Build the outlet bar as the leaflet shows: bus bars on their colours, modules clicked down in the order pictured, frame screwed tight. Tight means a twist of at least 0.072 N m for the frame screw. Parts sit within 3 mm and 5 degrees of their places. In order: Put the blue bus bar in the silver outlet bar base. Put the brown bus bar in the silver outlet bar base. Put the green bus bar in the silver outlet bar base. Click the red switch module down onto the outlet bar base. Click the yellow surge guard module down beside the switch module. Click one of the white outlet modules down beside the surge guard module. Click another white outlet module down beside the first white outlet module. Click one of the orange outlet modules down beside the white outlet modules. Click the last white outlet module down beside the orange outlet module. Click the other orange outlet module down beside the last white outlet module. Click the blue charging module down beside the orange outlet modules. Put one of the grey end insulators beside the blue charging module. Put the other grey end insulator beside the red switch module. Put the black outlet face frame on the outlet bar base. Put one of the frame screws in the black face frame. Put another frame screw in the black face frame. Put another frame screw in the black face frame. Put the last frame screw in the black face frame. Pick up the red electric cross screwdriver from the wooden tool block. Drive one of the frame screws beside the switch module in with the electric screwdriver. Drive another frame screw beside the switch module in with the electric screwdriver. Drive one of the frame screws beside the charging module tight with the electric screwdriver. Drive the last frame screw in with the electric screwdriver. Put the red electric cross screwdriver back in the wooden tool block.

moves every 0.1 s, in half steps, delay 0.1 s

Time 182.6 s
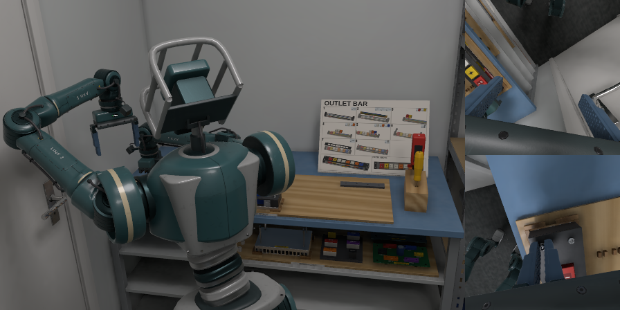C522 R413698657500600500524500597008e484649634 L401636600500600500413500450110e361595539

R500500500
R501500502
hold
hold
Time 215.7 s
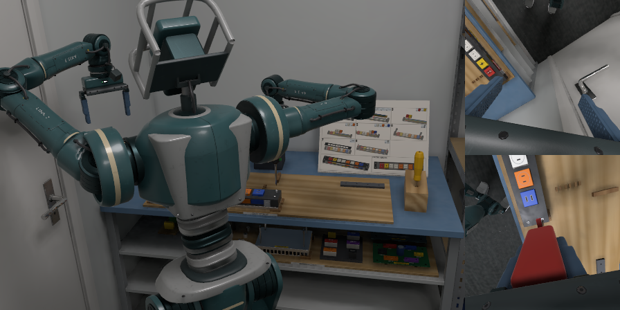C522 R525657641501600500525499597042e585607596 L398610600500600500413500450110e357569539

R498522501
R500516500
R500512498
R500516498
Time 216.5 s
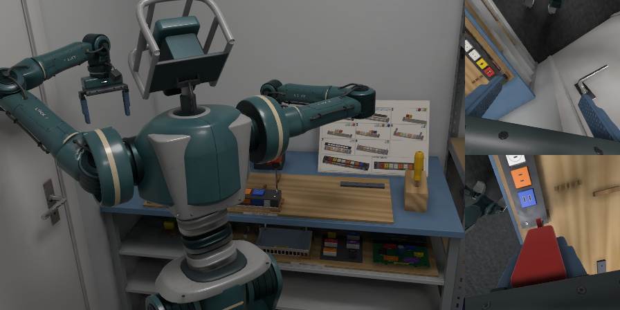C522 R525661641502600500525499597042e585607597 L397610600500600500413500450110e357569539

hold
R499516504
hold
R500516498500500502500
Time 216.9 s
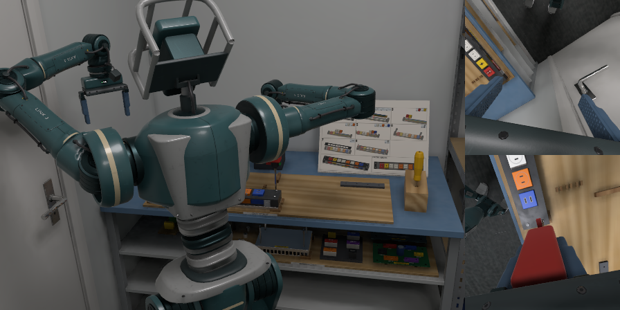C522 R525661642501600501526499596042e585607596 L397610600500600500413500450110e357569539

R496516501
hold
hold
R500516500
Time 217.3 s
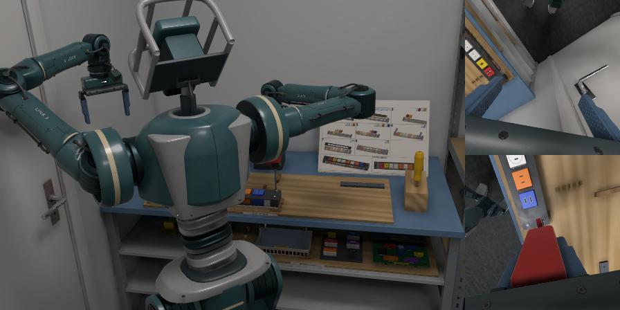C522 R525661641502600501526498596042e585607596 L397610600500600500413500450110e357569539

R496516501499502504500
R497516503
hold
hold
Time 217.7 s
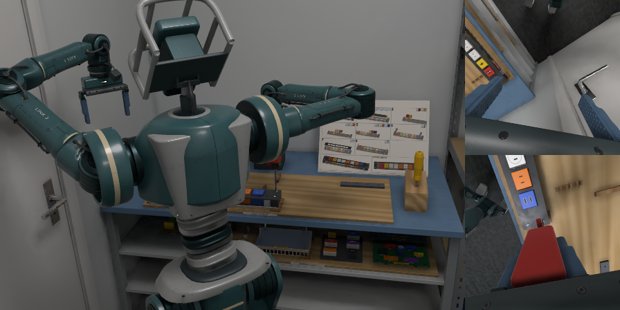C522 R524661641501600501527499596042e585607596 L397610600500600500413500450110e357569539

R498516501
hold
R501516502502502500500
hold
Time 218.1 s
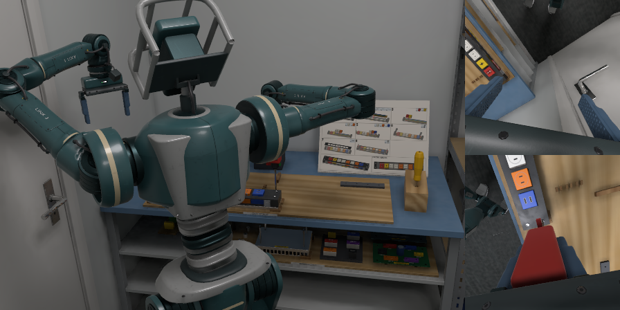C522 R525662641501600501528499596042e585607596 L397610600500600500413500450110e357569539

R496516501
R497516503
hold
R500516500500502502500
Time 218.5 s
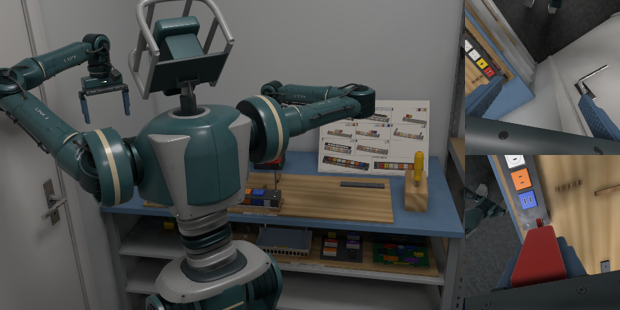C522 R524662641501600501528499596042e585607596 L397610600500600500413500450110e357569539

hold
R502518499
R502516499
R501512496
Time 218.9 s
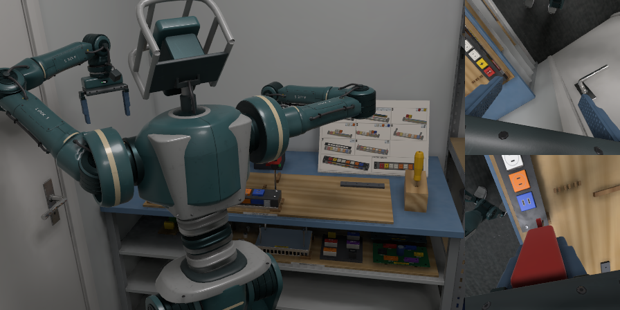C522 R524663642500600502529498596042e585607595 L397610600500600500413500450110e357569539

R501514496
R501516496
R501516496494502500500
R499518496
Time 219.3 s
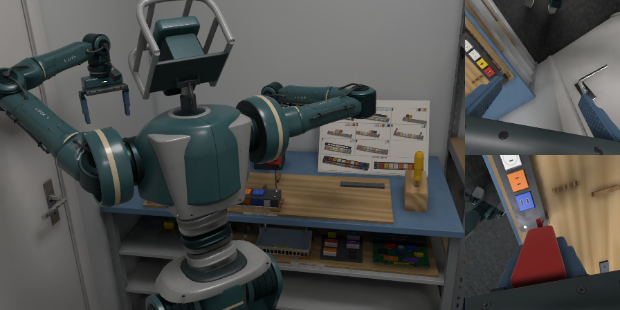C522 R525663642501600503529497596042e585607595 L397610600500600500413500450110e357569539

hold
hold
hold
hold
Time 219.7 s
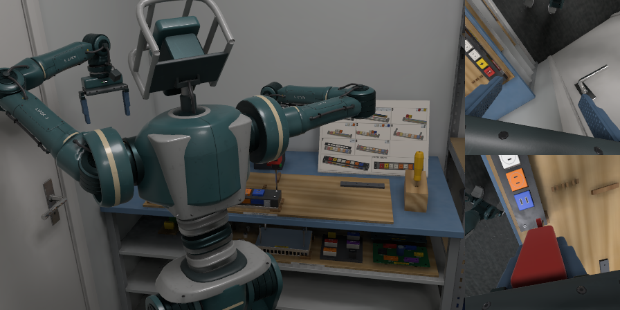C522 R525663642502600503530497595042e585607596 L397610600500600500413500450110e357569539

R495518495495500505500
hold
R494516500498500508500
hold
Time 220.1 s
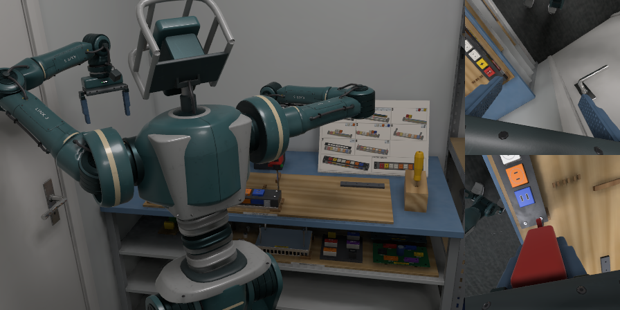C522 R525663641504600500531499595042e585607597 L397610599500600500413500450110e357569539

R493516502502500509500
hold
hold
hold
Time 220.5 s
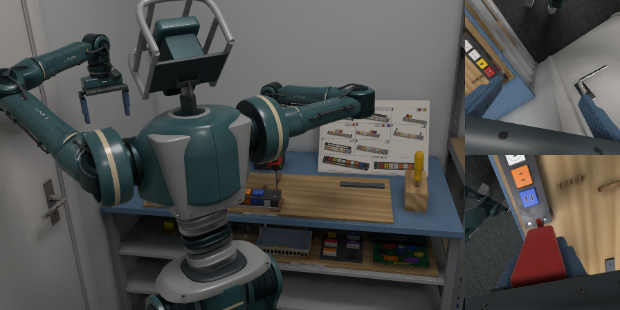C522 R524663640501600498531502595042e585607596 L397610599500600500413500450110e357569539

hold
hold
hold
hold
